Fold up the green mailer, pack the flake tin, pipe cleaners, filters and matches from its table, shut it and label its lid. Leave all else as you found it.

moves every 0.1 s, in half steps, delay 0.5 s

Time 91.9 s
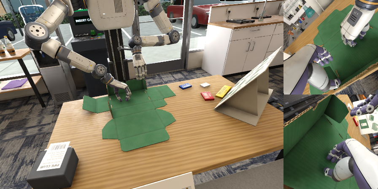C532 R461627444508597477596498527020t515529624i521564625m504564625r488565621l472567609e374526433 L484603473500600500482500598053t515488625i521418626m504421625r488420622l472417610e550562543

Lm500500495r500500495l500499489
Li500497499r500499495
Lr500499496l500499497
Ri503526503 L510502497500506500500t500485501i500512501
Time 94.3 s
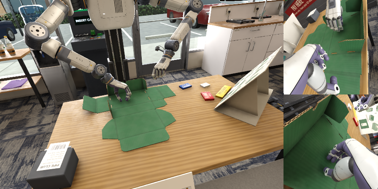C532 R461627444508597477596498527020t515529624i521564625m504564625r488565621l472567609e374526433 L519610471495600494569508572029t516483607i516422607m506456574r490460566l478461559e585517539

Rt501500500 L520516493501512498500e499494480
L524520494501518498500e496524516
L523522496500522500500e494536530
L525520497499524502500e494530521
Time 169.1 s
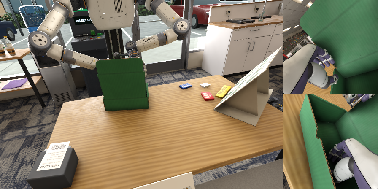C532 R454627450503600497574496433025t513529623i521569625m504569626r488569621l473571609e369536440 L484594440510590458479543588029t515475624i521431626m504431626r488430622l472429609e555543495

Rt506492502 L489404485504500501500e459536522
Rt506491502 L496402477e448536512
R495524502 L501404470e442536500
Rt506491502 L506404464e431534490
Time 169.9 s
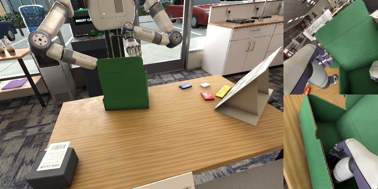C532 R454627449502600497574497433027t514527624i521569625m504569626r488569621l473571609e369536440 L479570456508594466479534591029t515475624i521431626m504431625r488430622l472429609e546561516

Rt506489503 L522482412e490484460
L517514429500500500500e500496494
L509532461e509504516
Rt506489502 L503530486e512506520
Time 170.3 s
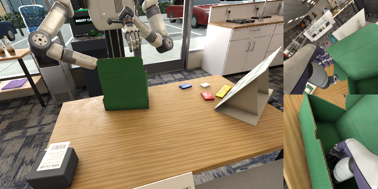C532 R454627449502600497574496433027t514527624i521569625m504569626r488569621l473571609e369536440 L481550447507594467479534592029t515475624i521431626m504431625r488430622l472429609e530567512

Rt506489501 L501514496e506504511
hold
hold
hold
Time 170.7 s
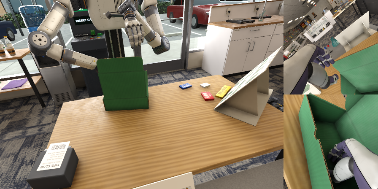C532 R454627449502600497574496433028t515526625i521569625m504569626r488569621l473571609e369536440 L485545432508594467479534592029t515475624i521431626m504431625r488430622l472429609e526565504

Rt506489502
hold
Rt506488502 L500500500
hold
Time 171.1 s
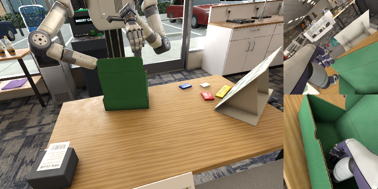C532 R454627449502600497574496433028t515526624i521569625m504569626r488569621l473571609e369536440 L485548431508594467479534591029t515475624i521431626m504431625r488430622l472429609e527566506

hold
hold
L493496484500506494500
L488492471500510485500
L483488461499514480500e491486464
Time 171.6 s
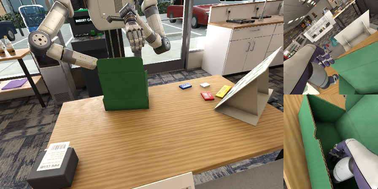C532 R454627449502600497574496433028t515526624i521569625m504569626r488569621l473571609e369536440 L485548431508594466479534591029t515475624i521431626m504431625r488430622l472429609e527566506

Rt506487502 L482488458500516478500e485490468
L485490462499516480500e485492473
L487496467498514482500i500502499m500499500r500502500l500501500e488494480
L493514480t501496499i500504499m500501500
L497534492t500496501i500504500m500504501r500504500l500504500
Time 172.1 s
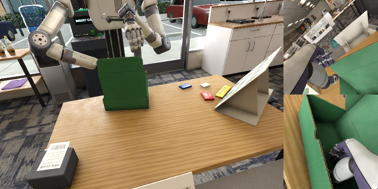C532 R454627449502600497574496433028t515526624i521569625m504569626r488569621l473571609e369536440 L484547429511593466484536592029t515475624i521431626m504431625r488430622l472429609e527565503

Rt506487501 L500542500500500500500l500503500
L503538499t500498500i500503500m500505500r500505500l500505500
L501538498i500501500m500501500
Rt506488502 L500536500t501492498i500505499m500502499
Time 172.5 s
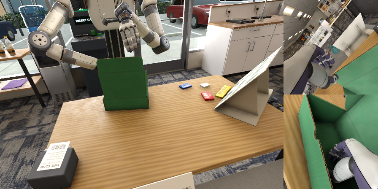C532 R454627449502600497574496433028t515525624i521569625m504569626r488569621l473571609e369536440 L481545421521591464499537593029t515475624i521432626m504431625r488431622l472429609e524563497

L500524500t500498500i500501500
Lt500492498i500504499m500503499
Lt501488497i499506498m500504499
Rt506489502 Lt500501500i499500500m500499500r500505500l500505500
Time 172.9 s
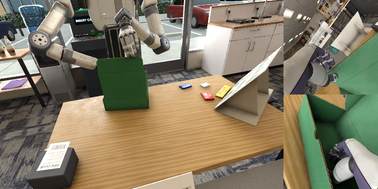C532 R454627449502600497574496433029t515525624i521569625m504569626r488569621l473571609e369536440 L481552420522590463501537593021t515472625i521436625m504435626r488435622l472433609e525564502

Lt500499500i500501500m501500500
Lt499504503i501500502m500503501r500506500
Lm500503501r500506500l500505500
Lt499500502i500503501m500504501r500506500
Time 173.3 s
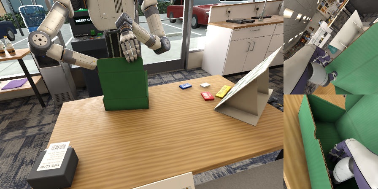C532 R454627449502600497574496433029t515525624i521569625m504569626r488569621l473571609e369536440 L480557421522590463501537593015t516467624i521439625m504437625r488437622l473435609e526565505

Lt500498500i500506500m500505500r500501499l500504500
Lt500500499i500507500m500505500l500505500
Rt506490503 Lt500500499m500506499
Lm500505500
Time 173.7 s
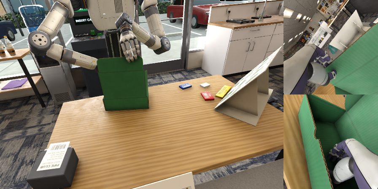C532 R454627449502600497574496433028t515525624i521569625m504569626r488569621l473571609e369536440 L480557421522590463501537593009t516463623i521441625m504438625r488442622l473440609e526565505

Lt501491498i499505498m500501499l500504500
Lt502484496i499507497m500501499r500501500l500503500
Lt502480493i499508496m500501498
Lm500503498l501502499
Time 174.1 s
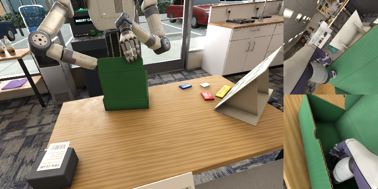C532 R454627449502600497574496433028t515525624i521569625m504569626r488569621l473571609e369536440 L480557421522590463501537593004t515464625i521446626m504444626r487444622l472445609e526565505

Rt506489501 L501502496t502482494i499508497m500504498r500502499
Lr500503499l502503499
Lt501483494i499509497l503502499
Rt506488502
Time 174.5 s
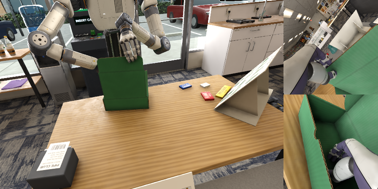C532 R454627449502600497574496433028t515526625i521569625m504569626r488569621l473571609e369536440 L480557421522590463501537593001t515464624i521449626m504447625r487444621l472449609e526565505

hold
hold
hold
hold
L501504496
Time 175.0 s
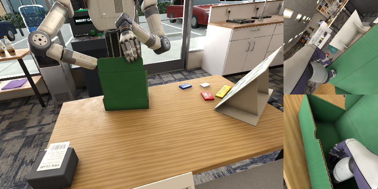C532 R454627449502600497574496433028t515526624i521569625m504569626r488569621l473571609e369536440 L480557421522590463501537593000t515462624i521449626m504447625r487444622l471449609e526565504

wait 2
L502504505491500501500
L502506512480500501500r501503499l504501499
L503508520474500500500
L504510523471500502500
L503516525467500502500
L503520525465500501500l503500499
L503526525465500501500
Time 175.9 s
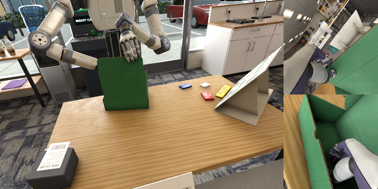C532 R454627449502600497574496433028t515526624i521569625m504569626r488569621l473571609e369536440 L480557421522590463501538593000t515462624i521449626m504447625r487445622l471449609e527566506

Rt505488501 L504530523464500503500
L503536519465500501500
L504542517465500501500t501484494l503500500
L503546514465500501500
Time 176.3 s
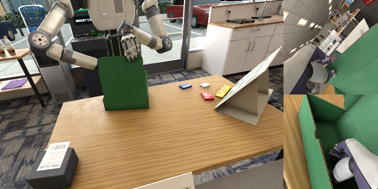C532 R454627449503600497574496433028t515526624i521569625m504569626r488569621l473571609e369536440 L481557426522580444501557582000t515462624i521449626m504447625r488444622l472448609e532568517

L503546510465500501500
L503544508465502501500t500487495i499512495r500504498l501499500
Rt505488503 L502544505465502501500
L502544501465502501500r500502499l498498500
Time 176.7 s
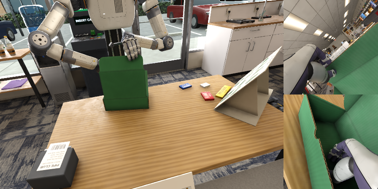C532 R454627449503600497574496433027t515526623i521569625m504569626r488569621l473571609e369536440 L481559431522562425501577564000t515461624i521448626m504446625r488444622l472446609e536569530

L501544496467500502500
L502542494467500502500
L501538492470500501500i498512496r500500501
L500536489470500499500
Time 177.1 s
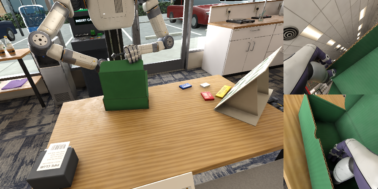C532 R454627449503600497574496433028t515526623i521569625m504569626r488569621l473571609e369536440 L481565434522541411501591542000t515460624i522447626m504446625r488446621l474447609e538568536

L501532487472500500500t499489496i498509496m500502499
L501522492t500496499i499503499m500501500r500500499
L501508496502500501500t500501500i500500499m500499500
Rt504488502 L502498512513500499500t500503500i501498500m500498500r500497499l500497500
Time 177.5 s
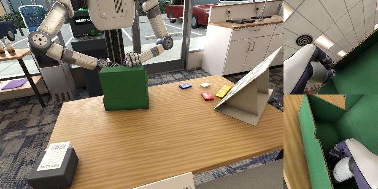C532 R454627449502600497574496433028t515526624i521569625m504569626r488569621l473571609e369536440 L481572434522517404500599517000t516460624i522447626m504447624r488447620l472445609e535569533

L503490525522500500500t500505500i501494501m500496500r500495500l500495500e530492533
L502482538530500501500t500514500i500486499m500485501r500485501l500486500
L500472548535500499500t500506500i499493498m500493499r500493501l500494500
Rt504489502 L502460559535500499500t500515500i499481497m501483499r500489501l500486500
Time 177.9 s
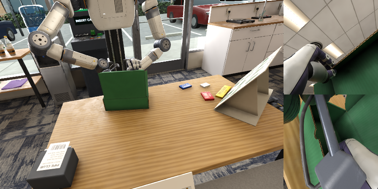C532 R454627449502600497574496433028t515526624i521569625m504569626r488569621l473571609e369536440 L481576433522498402500600498000t516461624i522445627m504446625r488447621l472445609e530571527

L502452565532500500500t499516500i499484498m501485499r500485500l499484501
L502456561524500499500i499488500r501484500
L502466544515500500500m500494500r500487500l501490500e518486535
L500482522508500501500t500503500r500495500
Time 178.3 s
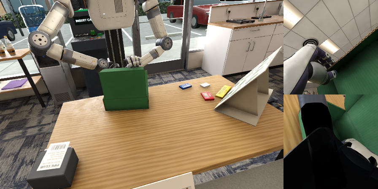C532 R454627449502600497574496433028t515526624i521569625m504569626r488569621l473571609e369536440 L481574438522511403500599511013t516466624i523438628m503439626r488441621l472439609e535569534

hold
Rt504489502 Lr500501500
hold
R494522504 L503500499
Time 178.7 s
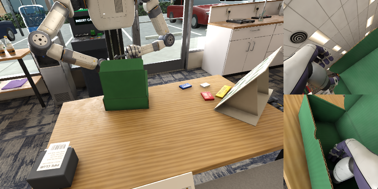C532 R454627449502600497574496433028t515526624i521569625m504569626r488569621l473571609e369536440 L481566452522533408500594534049t515484624i522419625m504421625r488423621l471421610e541566549

R495514502500510500500 L507502503
R494504500500520500500 L514504508502498501500
R496490499500528500500 L521506513504498501500
R497476497498534499500t501492501 L525506519504498501500
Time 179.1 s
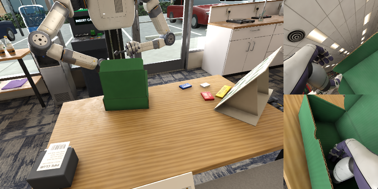C532 R454627449502600497574496433028t515526624i521569625m504569626r488569621l473571609e369536440 L481563455522536409500593537052t515487624i521420625m504420625r488419622l473417609e542565551

R500464494498538499500t498502500e504510506 L525506523501496503500
R500462494500538500500t497508499e508506501 L526504521501496503500
R501462492502536501500t497509499e511506500 L527506519504496501500
R501464492502536501500e512510503 L527508517504496501500
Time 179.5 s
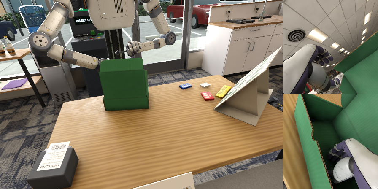C532 R454627448502600498568498427033t518520625i521569625m504569626r488569621l473571609e369537441 L483564456522537410499593538052t515487624i521420625m504420625r488419622l473417609e544564552

R500466494500538500500t499503499e516514504 L527508517503498503500
R500466496500538500500 L528508516503498503500
R501468496502536501500 L529510514503496503500
R502470501502534501500 L531512508
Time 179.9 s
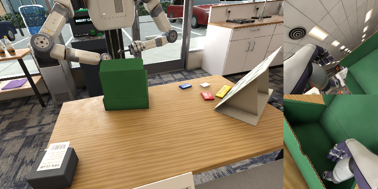C532 R453619447501600498546497411033t516520625i521569625m504569626r488569621l473571609e369539442 L489565460523539411497592539052t515487624i521420625m504420625r488419622l473417609e547561556

R500464511502528501500 L531512504504496501500
R497456523500520500500e517508500 L532514502504496501500
R483456547500506500500e501502503 L530514499503496503500
R462464562499492502500e478498506 L530514495503496503500
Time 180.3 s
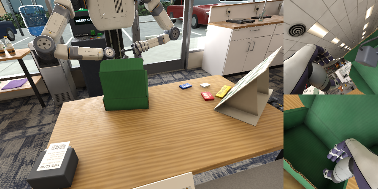C532 R453612446501600498520498402029t515525624i521569625m504569626r488569621l473571609e372542443 L494566464524542412494591542052t515487624i521420625m504420625r488419622l473417609e552557559

R431478554499484502500e438482510 L529514492503494503500
R407492534500478500500e403460511 L527514491504496501500
R395498516502478501500e384440516 L526514489504496501500
R394500507502480501500e380428525 L527514487504496501500
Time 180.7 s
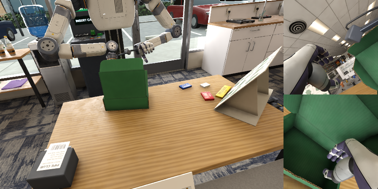C532 R453603449501600499502499400029t515525624i521569625m504569626r488569621l473571609e376545444 L501569465526544414492590543052t515487624i521420625m504420625r488419622l473417609e556554561

R397494493502484501500e381414534 L529514488503496503500
R398488481504488501500e382400548 L529514488503496503500
R404482466506492502500e392392556 L529514488503496503500
R409478453506496500500e408392564 L528514490504496501500
